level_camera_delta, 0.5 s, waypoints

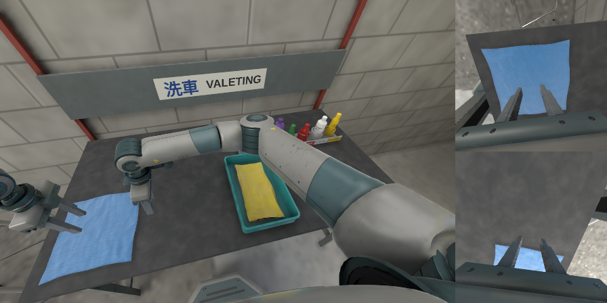R -276 597 281, -12 99 -4, 27 -1 -96, 48. L -501 597 218, 14 99 4, -27 0 96, 48. Base. Head -12 48. Camera 685, 0 74 67, 100 0 0

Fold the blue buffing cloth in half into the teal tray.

R416534470500504501500 L413534479500504500500 B500501500
